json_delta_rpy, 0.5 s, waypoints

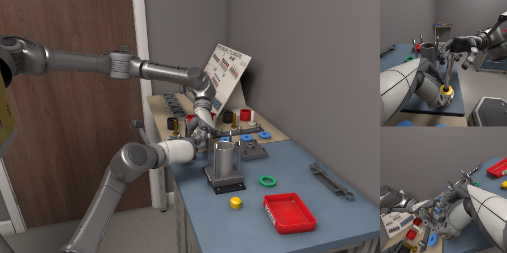R 603 8 108, 31 91 -26, 95 -33 -1, 44, tips 14 20 134, 25 81 136, 7 81 136, -11 43 71. L 624 54 46, -58 -21 -79, -33 94 0, 17, tips 14 -25 134, 16 -69 135, 7 -48 68, -11 -47 60. Base. Camera 444 -741 500, 21 89 -42, 97 -24 -2

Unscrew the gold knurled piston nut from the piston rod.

{"right": {"position": {"x": -7.9, "y": -13.4, "z": -48.3}, "rotation": {"roll": -17.4, "pitch": 5.2, "yaw": -4.0}, "grip": 0.43, "thumb": {"thumb_x": -0.3, "thumb_y": -0.4, "thumb_z": 0.0}, "index": {"index_x": -0.2, "index_y": -0.2, "index_z": 0.0}, "middle": {"middle_x": 0.0, "middle_y": 0.1, "middle_z": 0.0}, "ring": {"ring_x": 0.0, "ring_y": 0.3, "ring_z": -0.7}}, "left": {"position": {"x": -0.5, "y": 0.0, "z": -1.4}, "grip": 0.02, "thumb": {"thumb_x": 1.0, "thumb_y": -18.1, "thumb_z": -4.0}, "index": {"index_x": 2.9, "index_y": 16.5, "index_z": -4.6}, "middle": {"middle_x": 0.0, "middle_y": 0.0, "middle_z": -0.1}, "ring": {"ring_x": 0.0, "ring_y": -0.1, "ring_z": 0.0}}}
